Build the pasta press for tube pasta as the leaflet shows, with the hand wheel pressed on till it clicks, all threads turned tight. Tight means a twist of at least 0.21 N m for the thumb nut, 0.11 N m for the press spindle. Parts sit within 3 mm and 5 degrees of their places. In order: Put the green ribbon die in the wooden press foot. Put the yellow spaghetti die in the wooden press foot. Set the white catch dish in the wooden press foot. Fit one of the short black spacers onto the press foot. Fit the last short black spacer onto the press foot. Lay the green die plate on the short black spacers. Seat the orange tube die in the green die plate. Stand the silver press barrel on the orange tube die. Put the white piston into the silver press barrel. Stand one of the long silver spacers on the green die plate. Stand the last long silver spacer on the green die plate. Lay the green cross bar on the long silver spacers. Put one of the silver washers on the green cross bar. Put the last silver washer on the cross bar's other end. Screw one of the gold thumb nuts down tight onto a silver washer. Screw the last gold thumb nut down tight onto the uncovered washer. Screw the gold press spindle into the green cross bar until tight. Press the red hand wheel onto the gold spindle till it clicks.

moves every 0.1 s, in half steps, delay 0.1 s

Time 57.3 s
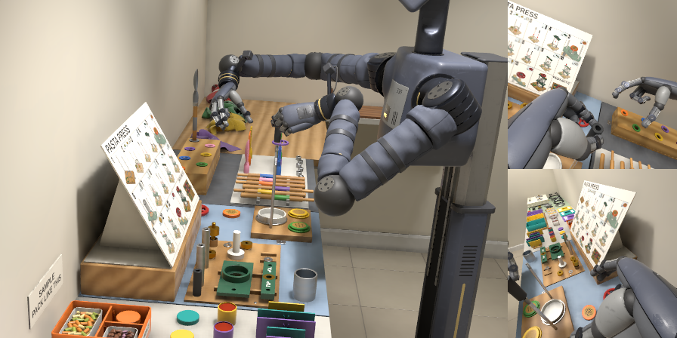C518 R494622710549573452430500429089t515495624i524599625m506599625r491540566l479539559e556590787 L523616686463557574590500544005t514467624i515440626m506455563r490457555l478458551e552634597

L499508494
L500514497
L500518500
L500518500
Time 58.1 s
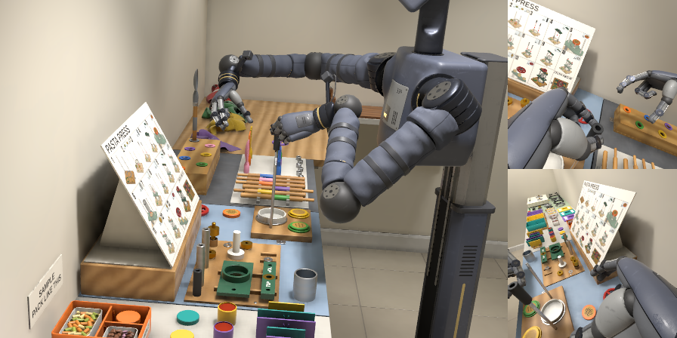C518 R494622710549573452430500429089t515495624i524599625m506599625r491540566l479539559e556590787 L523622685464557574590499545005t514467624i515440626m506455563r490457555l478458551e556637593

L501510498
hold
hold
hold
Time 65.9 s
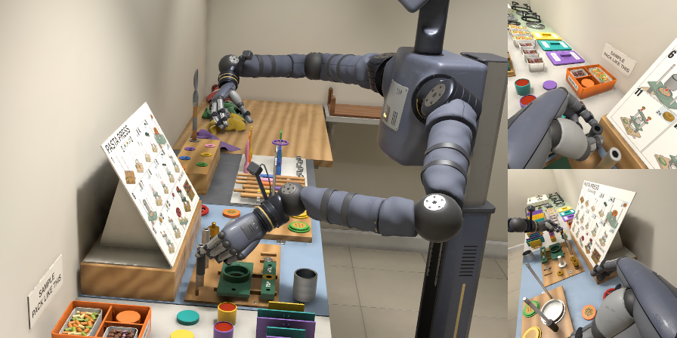C518 R493622710549573452430500429089t515495624i524599625m506599625r491540566l479539559e556590787 L481656567429564528538501593004t514467624i515439626m507456567r490460559l479460554e594621538

L554436561500536500500t503485496m500500497l500499498
L551442572500538500500
L546448578500538500500m500499498r500499499l500499499
L542452583501536498500
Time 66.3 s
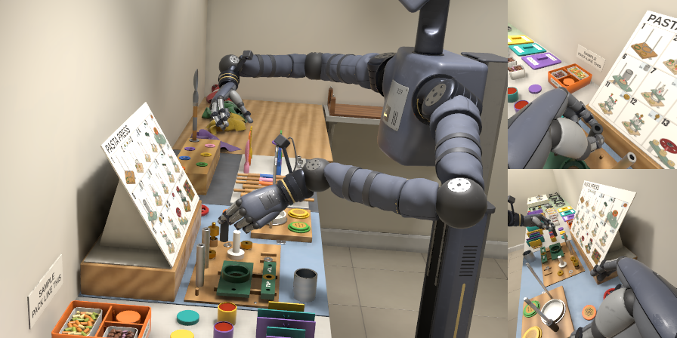C518 R494622710549573452430500429089t515495624i524599625m506599625r491540566l479539559e556590787 L493643581439565546561501579004t515467625i515439626m507456564r490459557l478459552e601610531

L540454586503536500500
L538456585502538501500r499498499
L537456586500538500500e487484497
L535458590500538500500e476488502
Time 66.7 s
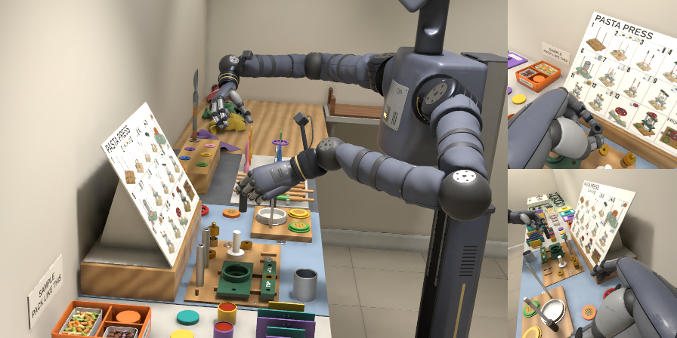C518 R494622710549573452430500429089t515495624i524599625m506599625r491540566l479539559e556590787 L502633601454564561581501559005t515467625i515439626m507455563r490458556l478459551e602606529

L533460591500538500500e468496506
L531460592500536500500
L531460592501536498500
L531462594501538498500
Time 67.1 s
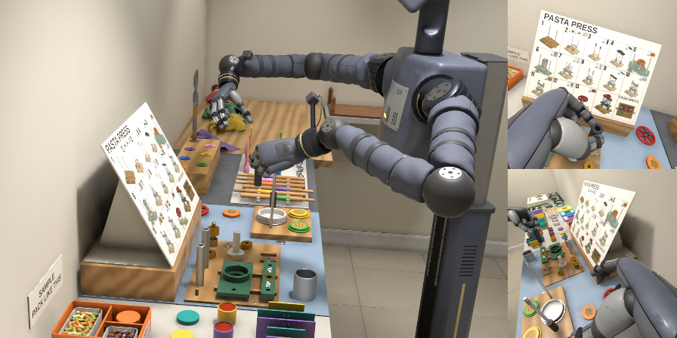C518 R494622710549573452430500429089t515495624i524599625m506599625r491540566l479539559e556590787 L510624622473565571594501535005t515467625i515439626m507455563r489457556l478458551e595605530

L528466595500536500500
L527468596500534500500
L527472593500522500500e423512544
L526480588500510500500e424516553
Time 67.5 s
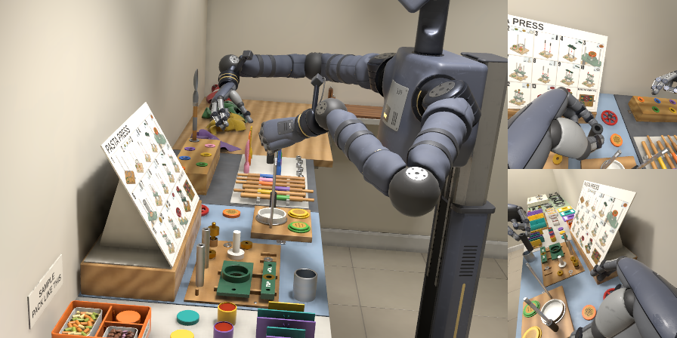C518 R494622710549573452430500429089t515495624i524599625m506599625r491540566l479539559e556590787 L517616643493565576600500509005t515467625i515439626m507455563r489457556l478458551e580608537

L520492566
L512504540
L505506516
hold
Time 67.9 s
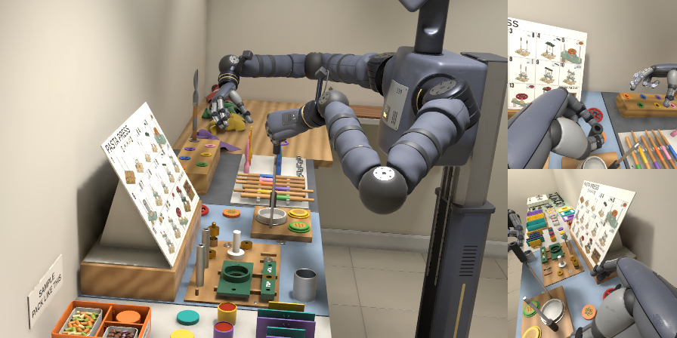C518 R494622710549573452430500429089t515495624i524599625m506599625r491540566l479539559e556590787 L521615655495565576600500507005t515467625i515439626m507455563r489457556l478458551e568612546

hold
L500500500
hold
L501500498502500501500
L501504496503500502500
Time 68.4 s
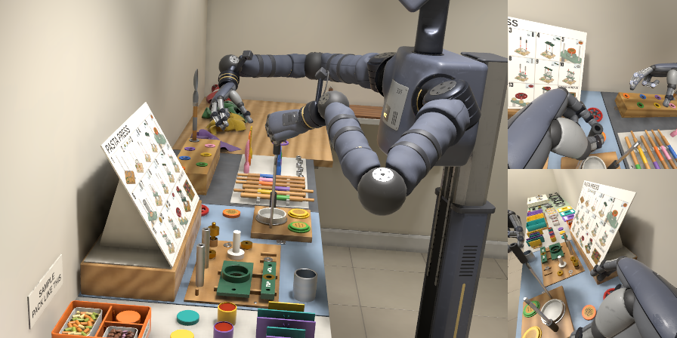C518 R494622710549573452430500429089t515495624i524599625m506599625r491540566l479539559e556590787 L521615656495565576600500507005t515467625i515439626m507455563r489457556l478458551e567613547

L500510497
L498514499
L500518500
L500518500
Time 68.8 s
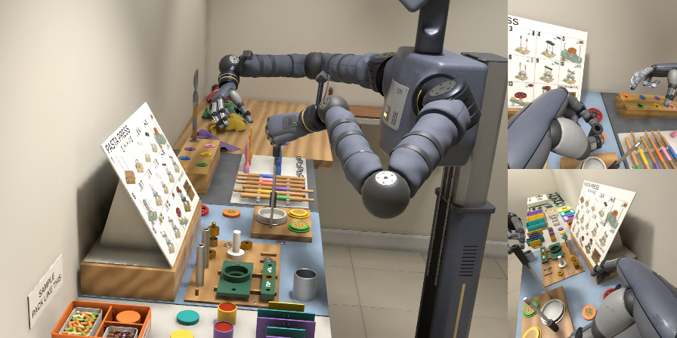C518 R494622710549573452430500429089t515495624i524599625m506599625r491540566l479539559e556590787 L521617655494564577600501507005t515467625i515439626m507455563r489457556l478458551e569614546

L500518500
L501520498
L501520498
L500516500
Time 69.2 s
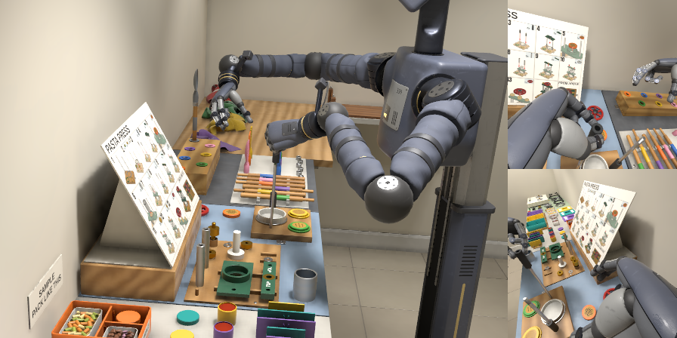C518 R494622710549573452430500429089t515495624i524599625m506599625r491540566l479539559e556590787 L521622655494564577600501507005t515467625i515439626m507455563r489457556l478458551e571616546

L500510500
hold
hold
hold
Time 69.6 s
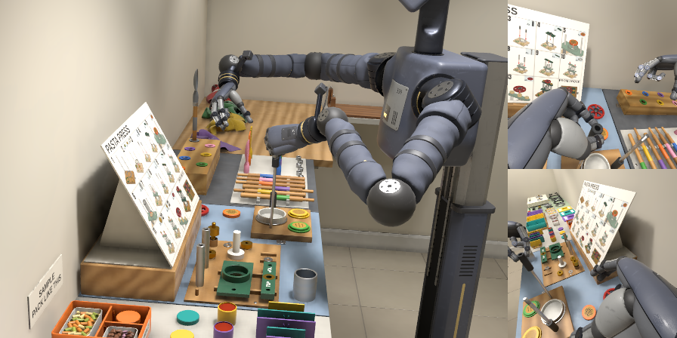C518 R494622710549573452430500429089t515495624i524599625m506599625r491540566l479539559e556590787 L521624655494564577600501507005t515467625i515439626m507455563r489457556l478458551e573618546

L500518500
L500538500
L500560500e524524498
L500576500e528528499
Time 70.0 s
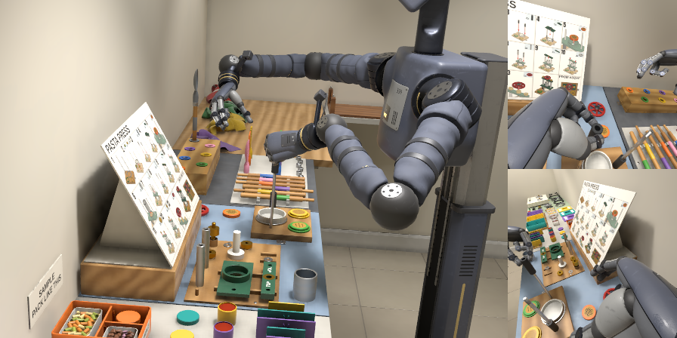C518 R494622710549573452430500429089t515495624i524599625m506599625r491540566l479539559e556590787 L521630655494564577600501507005t515467625i515439626m507455563r489457556l478458551e574620546

L500584500
L500584500
L501584498
L501584498
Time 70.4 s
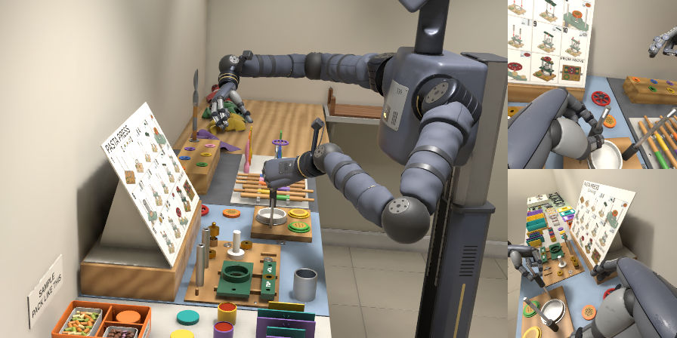C518 R494622710549573452430500429089t515495624i524599625m506599625r491540566l479539559e556590787 L521648655494564577600501507005t515467625i515439626m507455563r489457556l478458551e581627547

L500580500e524528511
L500574500e520524510
L500554500
L500534500
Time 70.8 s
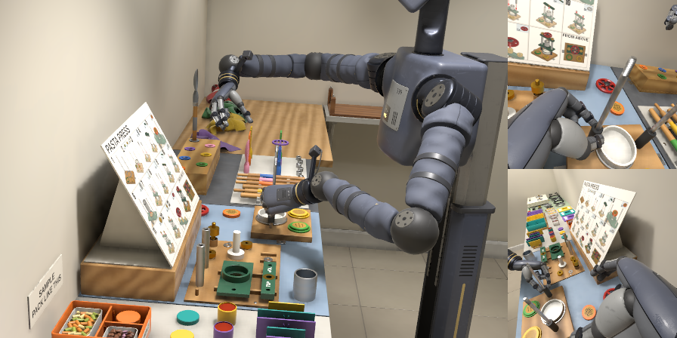C518 R494622710549573452430500429089t515495624i524599625m506599625r491540566l479539559e556590787 L521665655494564577600501507005t515467625i515439626m507455563r489457556l478458551e587633549

L500516500
hold
hold
Lt501489497i502512496
L500500497t500496499i500504499
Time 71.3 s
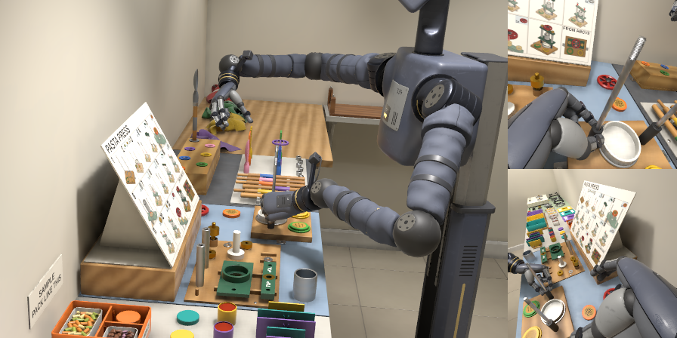C518 R494622710549573452430500429089t515495624i524599625m506599625r491540566l479539559e556590787 L521668656494564577600501507005t516467625i515439626m507455563r489457556l478458551e589635550

L500498497t500501500i500499500
L501498496t500502500i500498500
L500492490t500503500i499497500
L501484483t500504500i499496500
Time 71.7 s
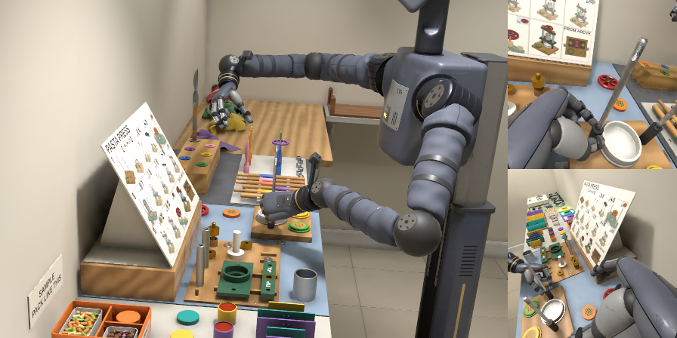C518 R494622710549573452430500429089t515495624i524599625m506599625r491540566l479539559e556590787 L521668655494564577600501507008t515469625i515437626m507455563r489457556l478458551e589635550

L502474471t500505500i500495500m500499503r500502504l501502502
L505470464i500497499m500501504r500501504l501502505
L504474468m499501508r500502507l501502505
L501480478m499500505l500500502
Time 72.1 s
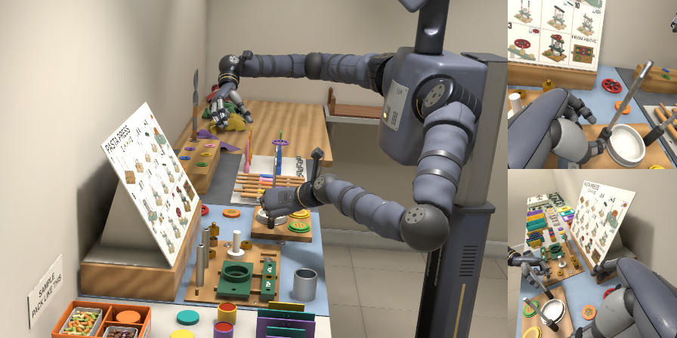C518 R494622710549573452430500429089t515495624i524599625m506599625r491540566l479539559e556590787 L522663648494564577600501507015t515474625i515432625m507456566r490459560l479460555e590630545

L500490490m500499504r500499503l500500502
L500498497i500501500m500500502r500500502
Lm500500502r500500502
Lm500500502l501500502
Lm500500502r500500501
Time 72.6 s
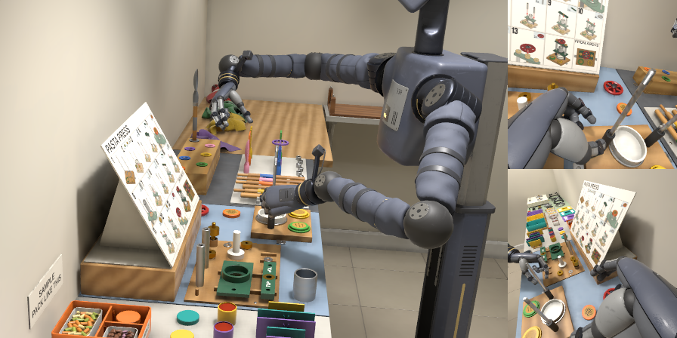C518 R494622710549573452430500429089t515495624i524599625m506599625r491540566l479539559e556590787 L522661646494564577600501507015t515474625i515432625m506456573r490459565l479461558e591627542

Lt500504500i500495501m500500505
Lt499515502i501483503m499498521
Lt500528500i504471501m498477542
Lt500531498i508470498m498448545
Lt501523496i506480496m501447527l500500501
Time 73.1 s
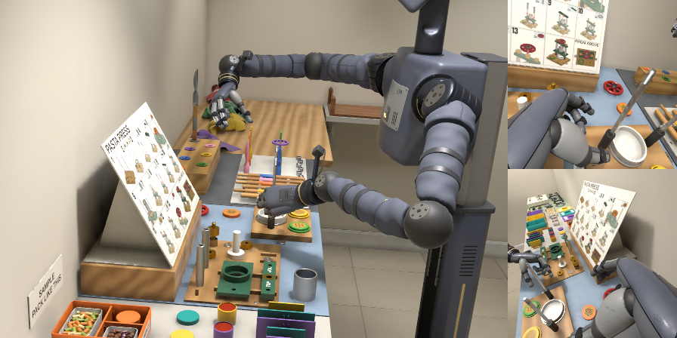C518 R494622710549573452430500429089t515495624i524599625m506599625r491540566l479539559e556590787 L522661646494564577600501507054t515495626i518408628m505445609r490459566l479461559e591627542

Li505491497m502461507
Lm502482500
Li501498499
Lm500498500
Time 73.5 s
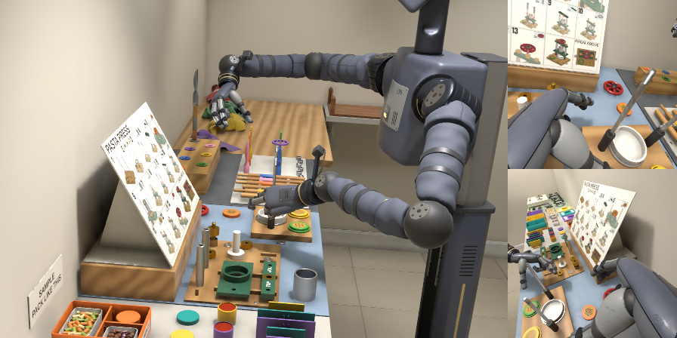C518 R494622710549573452430500429089t515495624i524599625m506599625r491540566l479539559e556590787 L522661646494564577600501507096t515512623i524398625m506394625r490459566l479461560e591627542

hold
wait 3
L493498482497500500500t499492502i500501500m500503500
L486494462492500501500t499488502i500509500m500512500
L481492445480500500500m500512500
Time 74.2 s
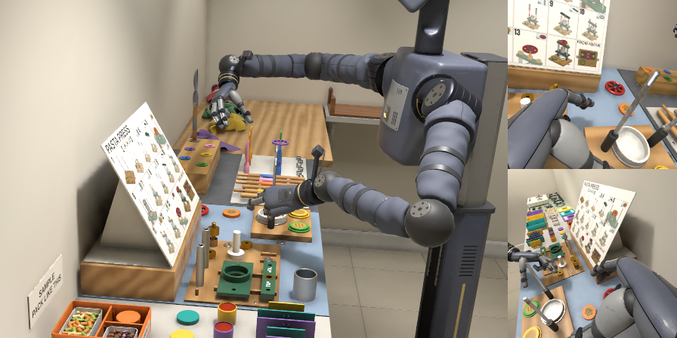C518 R494622710549573452430500429089t515495624i524599625m506599625r491540566l479539559e556590787 L521660643494565576600501507095t515508624i523401626m506396625r490459566l479461560e591626541

L477490435470500497500t500494500i501505498m500505500e481436473
L474490429465500496500t500496500m500504500
L470490427462500496500t500496500i500499500
L472492425462500496500t500487501i499505501m500509500r500500498l500500498
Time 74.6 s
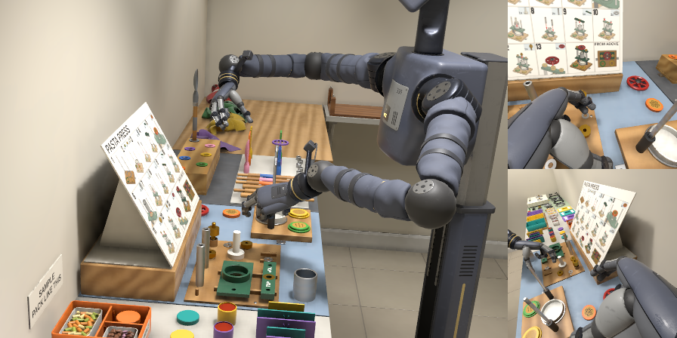C518 R494622710549573452430500429089t515495624i524599625m506599625r491540566l479539559e556590787 L516659628495580559600501507077t515499624i524408625m506406625r490459566l479461560e589613536

L472492425462500496500t500501500i500501500m500501500r500500501l501500500
L473494427461500498500t500503500
L472494425461500498500l500500501
L472496425462500496500i500499500
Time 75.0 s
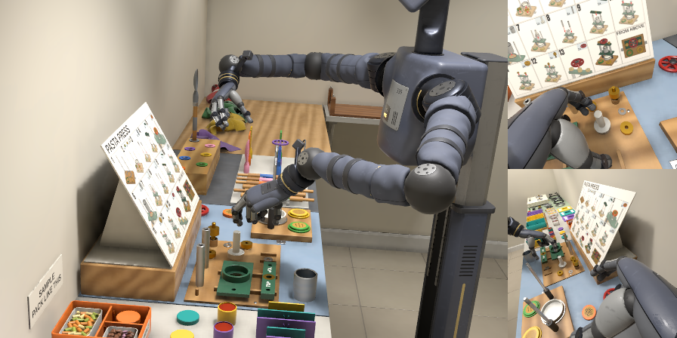C518 R494622710549573452430500429089t515495624i524599625m506599625r491540566l479539559e556590787 L509658611497594533600501507073t515497625i524409625m506409625r490459566l479461560e586605533

L472500428462500496500
L472504428461500498500e483482502
L472510428463500499500
L474518432464500498500
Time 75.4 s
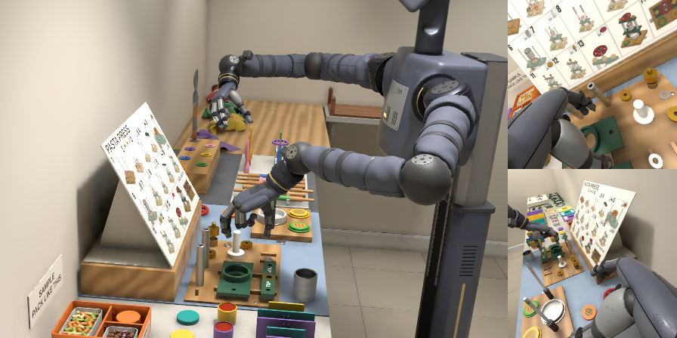C518 R494622710549573452430500429089t515495624i524599625m506599625r491540566l479539559e556590787 L503659593499600505600500506075t515498625i524408625m506408625r490459566l478461560e584601533

L478526440467500497500
L483532459481498498500
L491534478493500500500
L499520492
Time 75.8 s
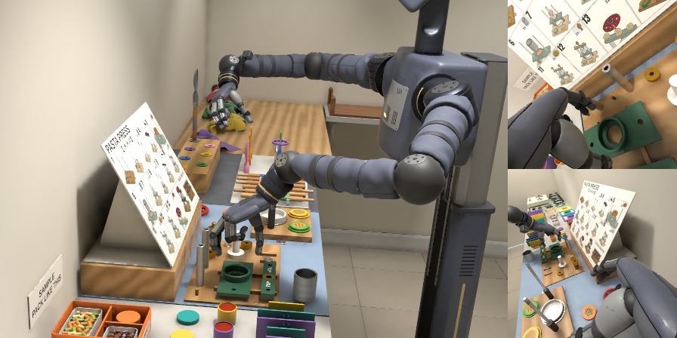C518 R494622710549573452430500429089t515495624i524599625m506599625r491540566l479539559e556590787 L499665581501599487600500507075t515498625i524408625m506408625r490459566l478461560e581601534

L501506498
hold
hold
L499512502502498501500
L500524503
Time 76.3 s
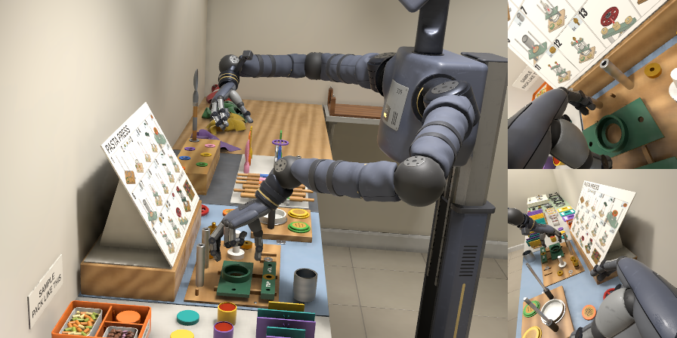C518 R494622710549573452430500429089t515495624i524599625m506599625r491540566l479539559e556590787 L499667581501599486600500506075t515498625i524408625m506408625r490459566l478461560e581602534

L502534501
L500538500
L500534500
L499522502
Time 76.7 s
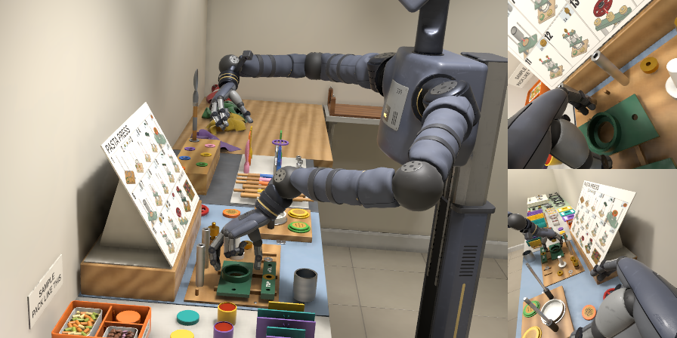C518 R494622710549573452430500429089t515495624i524599625m506599625r491540566l479539559e556590787 L499673581501599487600500507075t515498625i524408625m506408625r490459566l478461560e581605536

L500510500
hold
hold
hold
L500500500t500498500i500504500m500504500
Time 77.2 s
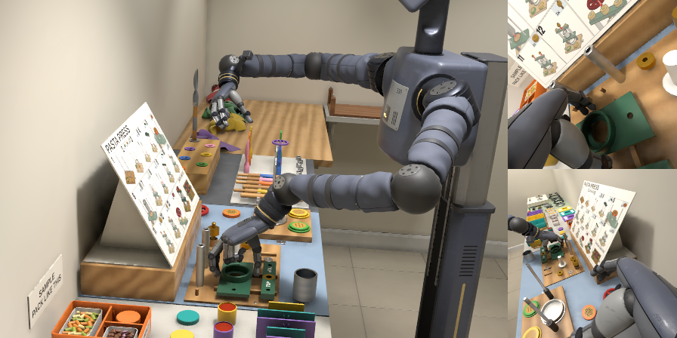C518 R494622710549573452430500429089t515495624i524599625m506599625r491540566l479539559e556590787 L499676581501599487600500507075t515498625i524408625m506408625r490459566l478461560e581607536

Lt500497500i500505500m500505500
Li500505500m500505500
Lt500497500i500505500m500505500
Lt500497500i500505500m500505500
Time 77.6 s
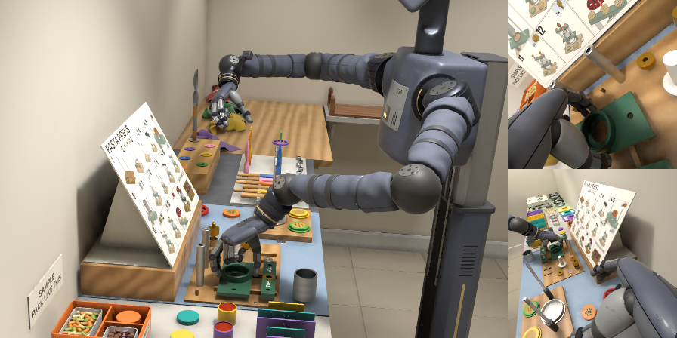C518 R494622710549573452430500429089t515495624i524599625m506599625r491540566l479539559e556590787 L499677581501599487600500507067t515495625i524414625m506413625r490459566l478461560e581607536

Lt500497500i500505500m500505500
Lt500497500i500499500m500505500
Lt500501500i500498500m500501500
Lt501488500i499507500m500506499r500500498l501500499
Lt502473497i499515499m500513497r500500497l501500497
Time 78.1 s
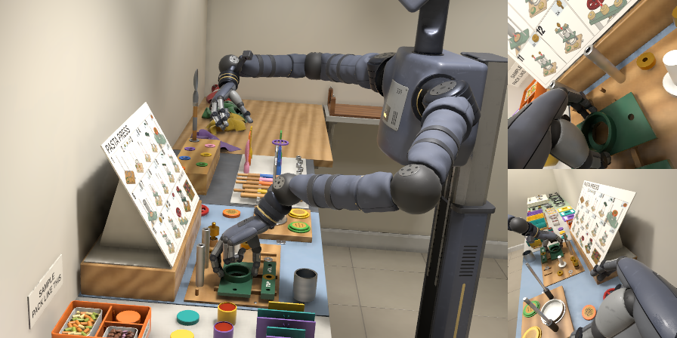C518 R494622710549573452430500429089t515495624i524599625m506599625r491540566l479539559e556590787 L499677581501599487600500507062t515493625i524416625m506418626r490459566l478461560e581607536

L500496500t503462492i499520497m500518495r500500497e497490498
L500482500t502463492i499518497r500500497l501500497
L500460503t502462491i498520497m500520495r500500497
L497436513i498521496r500500497l501500498
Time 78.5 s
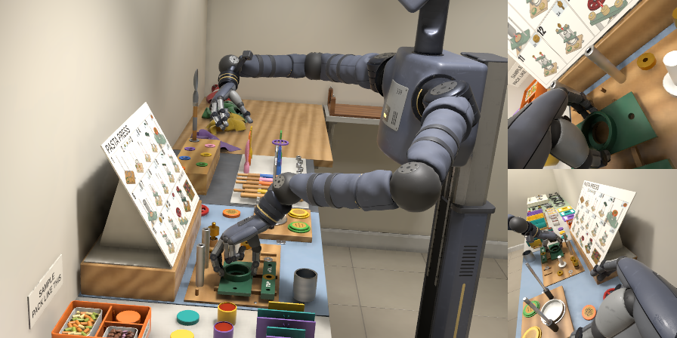C518 R493622710549573452430500429089t515495624i524599625m506599625r491540566l479539559e556590787 L499675581501599487600500507056t515490625i524419626m506419625r490459563l479461557e580605536

L497420528r500500497l500500498
L495418549
L495422566i498520497r500499497l500500498
L497428576
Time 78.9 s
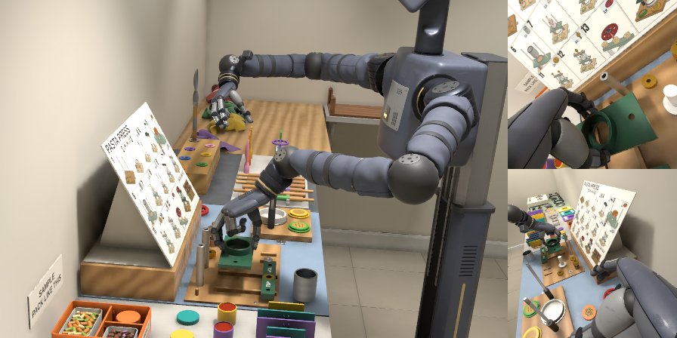C518 R494622710549573452430500429089t515495624i524599625m506599625r491540566l479539559e556590787 L498660587500599487600501507056t515490625i524419625m507420625r490460560l479461554e577601536

L499432580e442482533
L504436584t503462491r500499498l500499499
L509440587
L510444589
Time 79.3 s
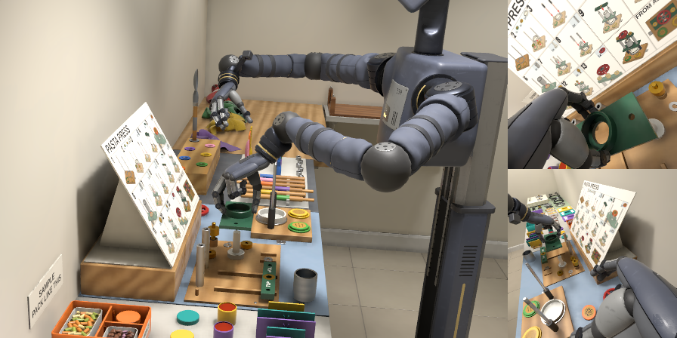C518 R493622710549573452430500429089t515495624i524599625m506599625r491540566l479539559e556590787 L498645604500599487600500507056t515490625i525419626m507419625r490459557l479460552e565598543

L513446591r499499499l500499499
L519450590e440480562
L522452590
L526456591
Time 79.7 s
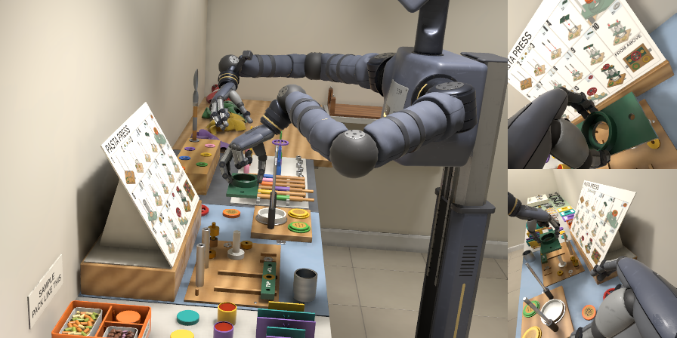C518 R493622710549573452430500429089t515495624i524599625m506599625r491540566l479539559e556590787 L501633624501599487600500507056t515490625i525419626m507419625r490458556l478459551e551595556

L531460592e450470575
L535464592e453436578
Re500502500 L538466592e459416580
L543472591e469412587
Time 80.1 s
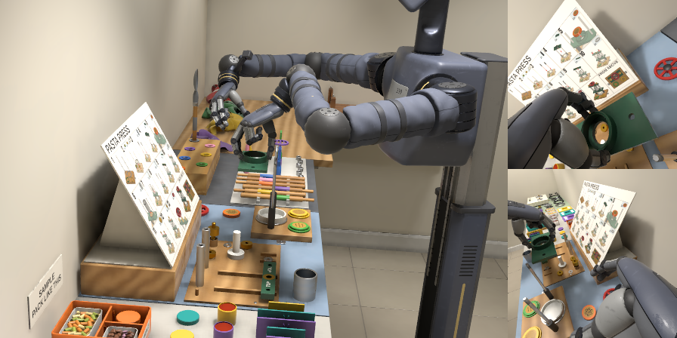C518 R493622710549573452430500429089t515495624i524599625m506599625r491540566l479539559e556590787 L507625645501599487600500507056t515490625i525419626m507419625r490457556l478459551e540587573

L546478591500502500500e479412587
L548488585e489416587
L547498574500500500500e495438582
L535510550e497476560
